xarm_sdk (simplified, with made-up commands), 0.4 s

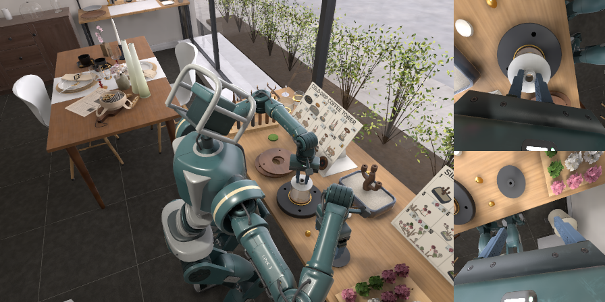R 268 -370 216, 0 0 -100, -12 -99 0, 97. L 390 -58 131, 1 0 -100, -80 60 -1, 24. Base. Camera -167 -745 1053, 25 71 -66, 92 -38 -7
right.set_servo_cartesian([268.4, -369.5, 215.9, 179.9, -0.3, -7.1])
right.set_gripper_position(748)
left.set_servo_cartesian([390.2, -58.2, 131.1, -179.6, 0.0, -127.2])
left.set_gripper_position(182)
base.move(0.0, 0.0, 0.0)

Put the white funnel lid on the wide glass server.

right.set_servo_cartesian([268.2, -369.5, 215.9, 180.0, -0.3, -7.1])
left.set_servo_cartesian([390.5, -57.9, 128.0, -179.3, -1.9, -127.2])
left.set_gripper_position(109)
base.move(-0.1, -0.1, 0.0)
